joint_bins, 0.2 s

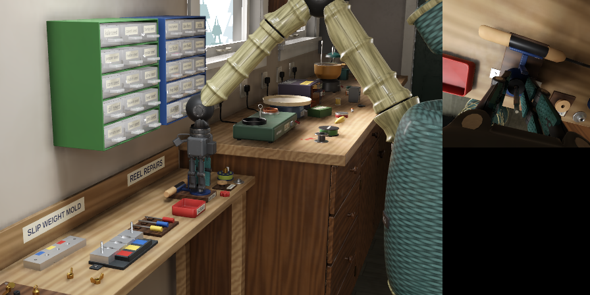R joints 151 16 -6 108 -18 -42 18, 692 -391 55, 0 -1 -100, -31 -95 1, 30. Torso joints 411. Camera 536 1450 606, 5 -97 -23, -100 -5 1

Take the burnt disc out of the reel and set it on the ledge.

128 128 128 128 128 128 128 0 128
